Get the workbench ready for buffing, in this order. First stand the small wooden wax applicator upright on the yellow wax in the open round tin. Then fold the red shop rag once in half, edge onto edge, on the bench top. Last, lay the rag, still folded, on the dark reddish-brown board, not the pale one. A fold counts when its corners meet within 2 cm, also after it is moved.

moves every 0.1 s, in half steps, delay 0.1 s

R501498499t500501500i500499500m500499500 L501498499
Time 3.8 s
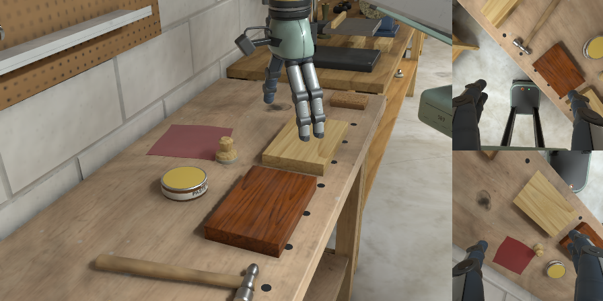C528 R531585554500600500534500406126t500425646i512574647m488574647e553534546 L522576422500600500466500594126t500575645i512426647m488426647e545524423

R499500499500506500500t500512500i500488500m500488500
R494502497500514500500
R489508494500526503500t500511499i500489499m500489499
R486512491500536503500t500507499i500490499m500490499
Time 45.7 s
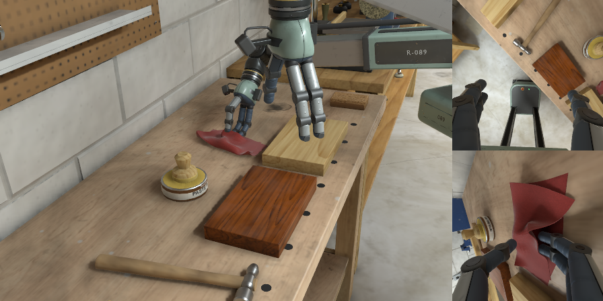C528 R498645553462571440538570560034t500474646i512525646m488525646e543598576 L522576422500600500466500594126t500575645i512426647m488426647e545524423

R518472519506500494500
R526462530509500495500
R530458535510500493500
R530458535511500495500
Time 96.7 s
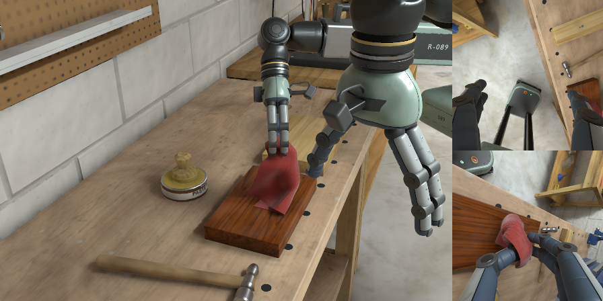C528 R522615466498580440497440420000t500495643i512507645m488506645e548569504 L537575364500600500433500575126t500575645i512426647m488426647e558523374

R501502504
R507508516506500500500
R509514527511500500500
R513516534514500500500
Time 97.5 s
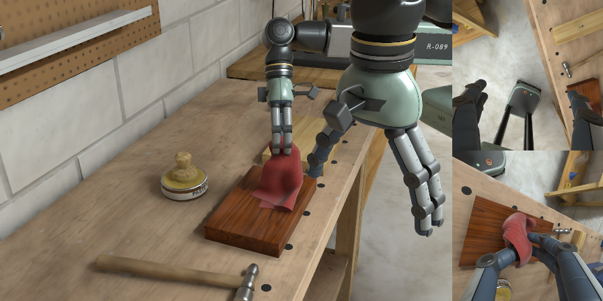C528 R525620474499587451497451413000t500495643i512507645m488506645e551569506 L537575364500600500433500575126t500575645i512426647m488426647e558523374

R513512537523500498500
R512510536521500499500
R509510527517500500500
hold
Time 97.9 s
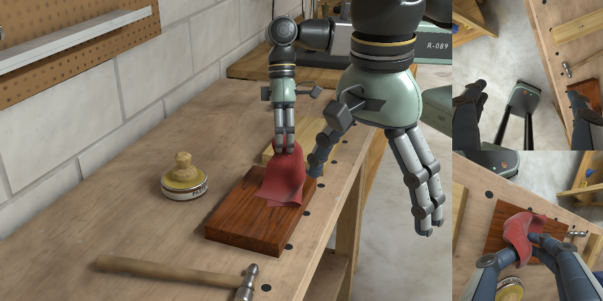C528 R527622481499593462496462407000t500495643i512507645m488506645e552568505 L537575364500600500433500575126t500575645i512426647m488426647e558523374

R503502506
hold
hold
R503498509508504500500
R504498516516508499500
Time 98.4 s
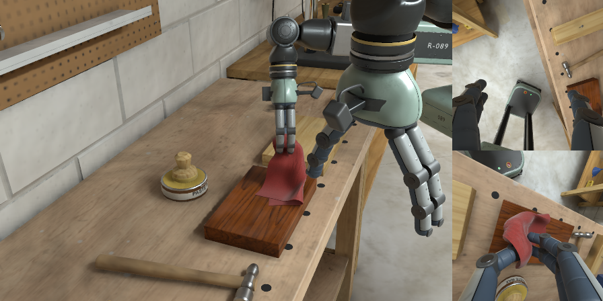C528 R527623482499594465496465406000t500495643i512507645m488506645e553568505 L537575364500600500433500575126t500575645i512426647m488426647e558523374

R506498527527514499500
R506498536533520499500
R507498540538522500500
R507500540540524501500
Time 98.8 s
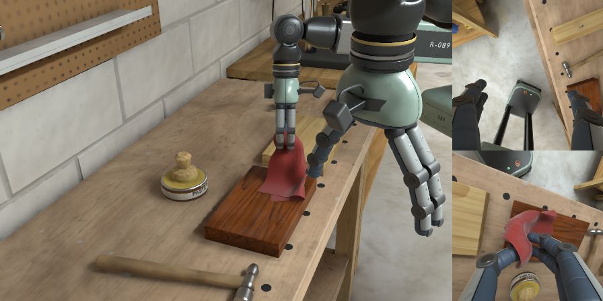C528 R528623488496598482486482403000t500495643i512507645m488506645e555566501 L537575364500600500433500575126t500575645i512426647m488426647e558523374

R507502540540524501500
R508506537537522504500
R506516530527520505500
R508526520518516508500
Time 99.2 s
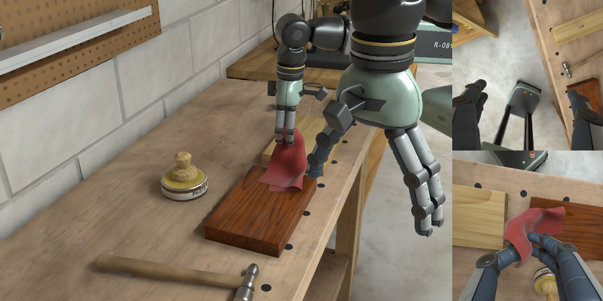C528 R529624495494600504473503404000t500495643i512507645m488506645e557567496 L537575364500600500433500575126t500575645i512426647m488426647e558523374

R507534513510514510500
R507536510507512510500
R507536507504512510500
R507532507504510510500
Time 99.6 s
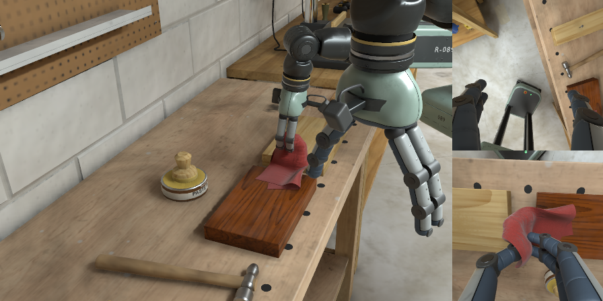C528 R530630497489599510465506407000t500495643i512507645m488506645e562572495 L538575364500600500433500575126t500575645i512426647m488426647e558523374

R504522504
hold
hold
hold
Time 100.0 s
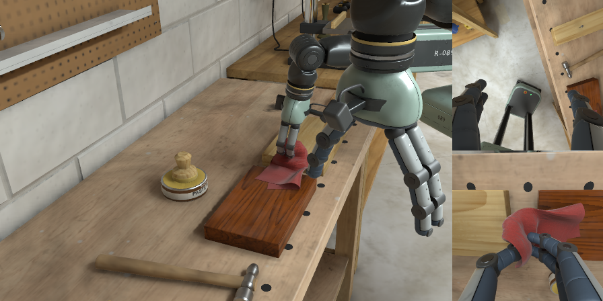C528 R531633498486598512462506408000t500495643i512507646m488506645e564575495 L537575364500600500433500575126t500575645i512426647m488426647e558523374

R500502503493500498500
R501502504487500495500
R503506509478500494500
R503508511472500491500
R504510513468498489500
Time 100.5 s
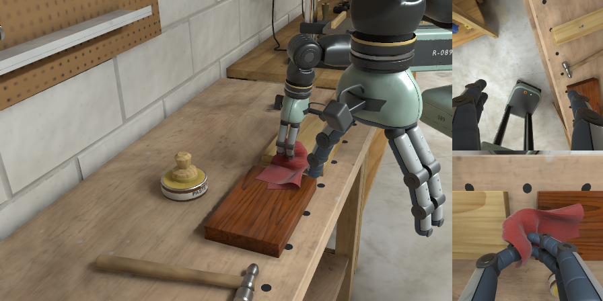C528 R531634498489599503462499407000t500495643i512507645m488506645e562575501 L537575364500600500433500575126t500575645i512426647m488426647e558523374

R504510513468498489500
R503508511472498491500
R501504507479498492500
R501502504487500495500
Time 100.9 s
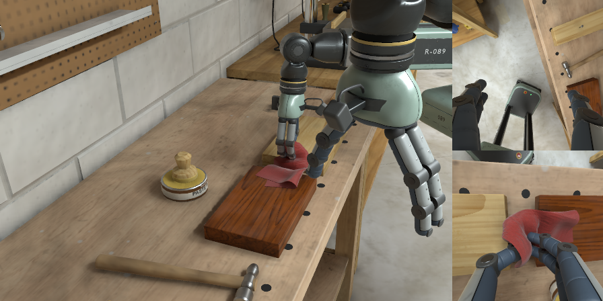C528 R532636500495599485463484409000t500495643i512507645m488506645e559577511 L537575364500600500433500575126t500575645i512426647m488426647e558523373

hold
hold
hold
Rt500509496
